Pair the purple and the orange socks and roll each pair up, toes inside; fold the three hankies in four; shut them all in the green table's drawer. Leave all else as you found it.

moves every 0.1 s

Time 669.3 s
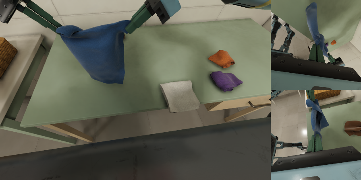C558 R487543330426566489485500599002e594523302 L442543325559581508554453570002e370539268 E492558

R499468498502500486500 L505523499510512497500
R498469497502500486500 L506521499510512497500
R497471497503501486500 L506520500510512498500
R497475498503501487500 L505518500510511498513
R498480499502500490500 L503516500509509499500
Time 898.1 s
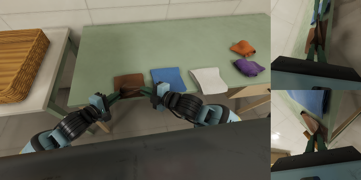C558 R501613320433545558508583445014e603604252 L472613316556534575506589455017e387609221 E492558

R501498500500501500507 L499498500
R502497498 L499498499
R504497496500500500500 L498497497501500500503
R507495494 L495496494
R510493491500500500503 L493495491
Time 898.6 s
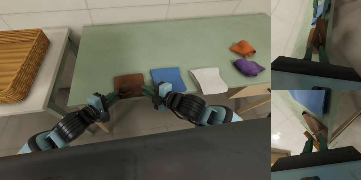C558 R502611319433545559507583445021e604604250 L471612314556534575506589456021e386608220 E492558

R513492488e511496487 L492495489
R513492488e509498483 L492495488
R508495492e505499488 L494497492
R503498497e502500495
hold
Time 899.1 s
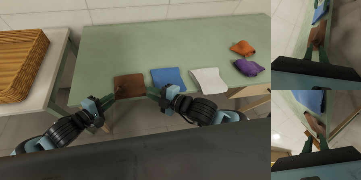C558 R507608315433545559507583445024e608603245 L468610310556534575506589456021e382606216 E492558

hold
hold
hold
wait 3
L498493502494498500500
L496486503488497500495
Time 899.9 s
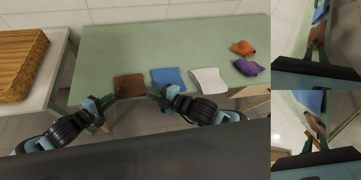C558 R507608315433545559507583445024e608603245 L467609310556536575507588453021e382606218 E492558

L496483505486497501500
L496486505486497501497
L497488506486496501500
L497490506486496501497
L497493507486497501500
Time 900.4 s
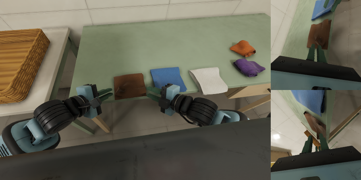C558 R507608315433545559507583445024e608603245 L465602313550555567510573432009e383603233 E492558

L497496508486497501500
L498500509486497502500
L500502511485497503500
L502503513485497504500
L503503515485498504503
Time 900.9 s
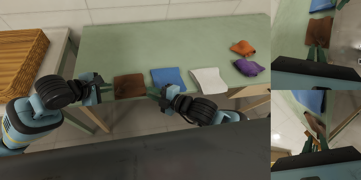C558 R507608315433545559507583445024e608603245 L464601318545571554511555417009e388600249 E492558

L504503517485498504503
L506502518486497504491
L507502518486497504500
L507502516485497504500
L506501514485497504500
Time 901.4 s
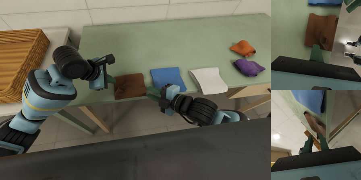C558 R507608314433545559507583445024e608603245 L467603328536588532513529405000e399593266 E492558

L506502512486498504500
L506505510487499504500
L506508509487500503500e515486518
L505511508487500503500e510484516
L504514507487500503500e511486514
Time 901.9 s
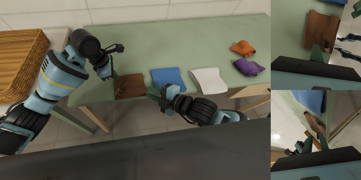C558 R507608315433545559507583445024e608603245 L470606333529595508514505401000e408586277 E492558

L504515504487500503500e510487513
L503514502488500503500e507487511
L502511500492499501500e505492506
L502510497496499500500
L502508495498500500500
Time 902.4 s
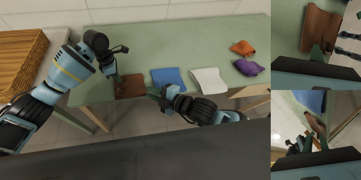C558 R507608315433545559507583445024e608603245 L472613334526596491515487402000e411581281 E492558

L502506493498500500500
L502503491500500500500
L502502490
L502501489502500500500
L502501487502500500500
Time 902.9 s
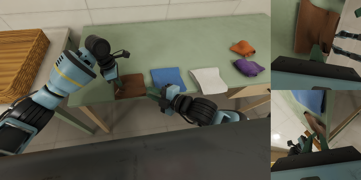C558 R507608315433545559507583445024e608603245 L473615329526596492514487402000e410584279 E492558

L502501485e489502495
L502500484501500500500e486497497
L501500484502500500500e488499496
L502500485502500500500
L502501485503500500500
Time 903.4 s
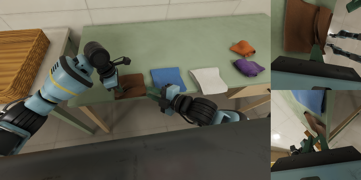C558 R507608315433545559507583445024e608603245 L474615321526597495514491401000e405585276 E492558

L503501486504500500500
L502501486504500500500
L502501486504500499500
L503501486505500499500
L502502487505500500500
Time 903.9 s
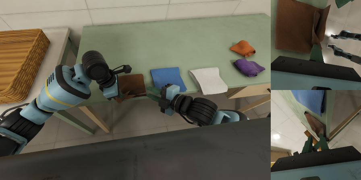C558 R507608315433545559507583445024e608603245 L476616313526596503515499401000e401589271 E492558

L501501488504500500500
L501500489504500499500
L499495491506500498500
L497489492508501497500
L495483493509501497500
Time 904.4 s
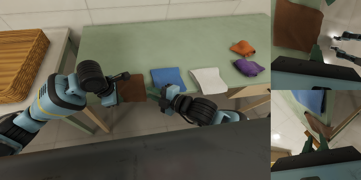C558 R507608315433545559507583445024e608603245 L476614308528595512514508401000e397591267 E492558

L494481494508500497500
L496486497505500498500
hold
hold
hold
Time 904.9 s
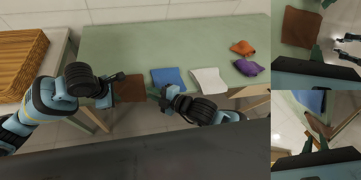C558 R507608315433545559507583445024e608603245 L474608306532593521514517402000e393590266 E492558

R501492505500499500500 L491487506498493499517
R503483509499499500504 L482475511497485499533
R504480511498499500500 L479471514496481499500e493484510
R503483510498499500506 L481474515495481499530e489476512
R503484510498498500500 L483478516495482499500e486469513
